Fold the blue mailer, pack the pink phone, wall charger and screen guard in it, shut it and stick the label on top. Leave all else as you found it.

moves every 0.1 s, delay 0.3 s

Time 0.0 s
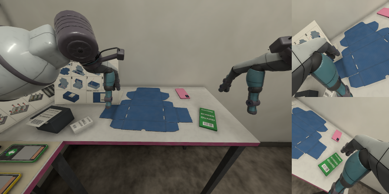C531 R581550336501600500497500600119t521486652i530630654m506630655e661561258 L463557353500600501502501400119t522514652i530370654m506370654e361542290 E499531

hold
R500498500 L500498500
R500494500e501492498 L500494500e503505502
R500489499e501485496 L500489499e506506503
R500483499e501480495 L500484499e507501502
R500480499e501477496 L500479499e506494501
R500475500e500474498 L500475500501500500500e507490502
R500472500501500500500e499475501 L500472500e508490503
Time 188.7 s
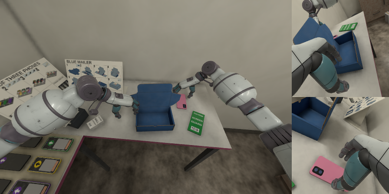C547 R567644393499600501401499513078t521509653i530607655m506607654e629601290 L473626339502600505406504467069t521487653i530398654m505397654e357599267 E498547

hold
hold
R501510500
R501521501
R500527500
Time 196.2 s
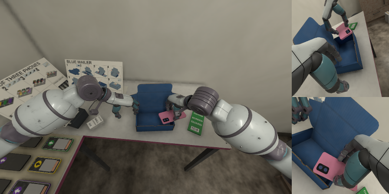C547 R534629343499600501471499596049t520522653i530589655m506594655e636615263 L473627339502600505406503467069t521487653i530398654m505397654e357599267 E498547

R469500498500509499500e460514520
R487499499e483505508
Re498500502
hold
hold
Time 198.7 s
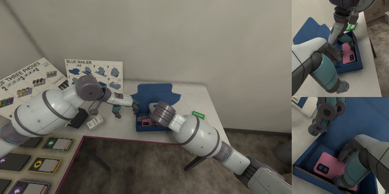C547 R511650346500600501495499600049t520522653i530589655m506594655e610633270 L473627339502600505406503466069t521487653i530398654m505397654e357599267 E498547

R500502500
hold
hold
R500500500t503524495
R500499500t503518497i500491498m500493498
Rt502507499i500500499m500499499
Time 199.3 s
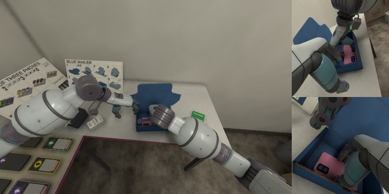C547 R511654346500600501495499600049t520522653i530589655m506594655e610633268 L473627339502600505406503467069t521487653i530398654m505397654e357599267 E498547

R500498500t501499500i500506500m500502500
R500491500t501498500i500507500m500503500
R500481500t501496500i500506500
R500470500i500503500
R500463499t500499500m500501499e495493518
R500460493i500499500e496492518
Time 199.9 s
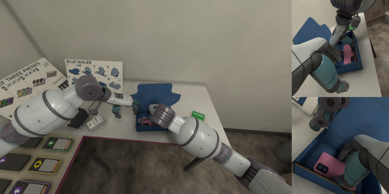C547 R511651346500600501495499600053t521522653i530595654m506595655e610633268 L473626339502600505406503467069t521487653i530398654m505397654e357599267 E498547

R500462487e495493516
R500475489
hold
hold
hold
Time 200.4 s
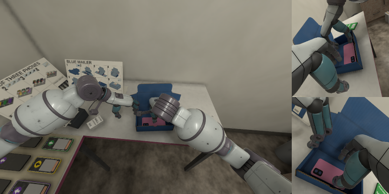C547 R511632342500600501495499600056t521520653i530596654m506597654e608630276 L473627339502600505406503467069t521487653i530398654m505397654e357599267 E498547

hold
hold
R517499501500493500500t500496500i500504500m500503500 L480502501500496500500t500503500i500497500m500498500
R535498502500486500500t500493500i500508500m500507500 L459503502499491500500t500506500i500494500m500494500
R545497502500482500500t500490500i500511500m500510500 L448504503499489500500t500509500i500491500m500491500
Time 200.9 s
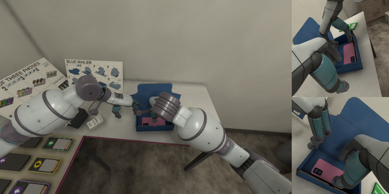C547 R511632342500600501495499600056t521520653i530596654m506597654e608630277 L473627339502600505406503467069t521487653i530398654m505397654e357599267 E498547

R544498500500481501500t500489500i500511500m500511500 L449504502499489500500t500511500i500489500m500489500
R544498501500481501500t500488500i500511500m500511500 L449505503499489500500t500512500i500489500m500489500
R544498502499482501500t500490500i500508500m500509500e555456472 L448505504498489500500t500511500i500490500m500490500
R544498503499482500500t500494500e550453473 L448505504498489501500
R544499503499482500500e545452473 L449505504498489501500
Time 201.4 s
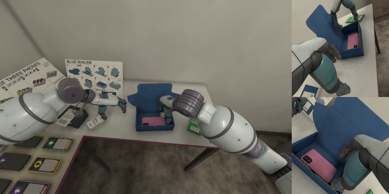C547 R529631343500600501469499595079t521508653i530608654m506608654e629620268 L452628340502600504412503452091t521497653i530386654m505386654e346591254 E498547

R544498502500482501500 L450505503499489501500
R544499502500482501500 L453508503499490500500
R544498502500482501500 L466520502499493501500
R544499502499482500500 L481531501499496501500
R544498503499482500500 L494526500
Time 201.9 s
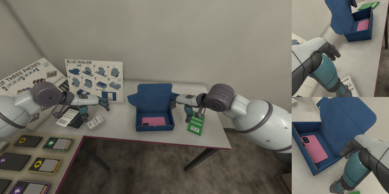C547 R551630344500600501441499580094t521500653i530614654m506615654e653596254 L425631342501600501423502436108t521506653i530378654m505378654e336576238 E498547

R544498503499482500500
R544498502499482501500
R541498502499483501500
R526499502499489500500 L500500500
hold
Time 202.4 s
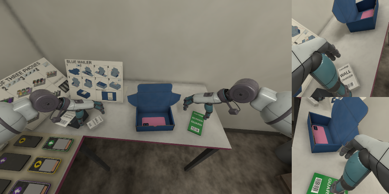C547 R575629346500600501416499554094t521500653i530615654m506615654e667571243 L418640342501600500426501432108t521506653i530378654m505378654e334574233 E498547

R500501500
hold
R499500499500500500500
R500500500
L501499500
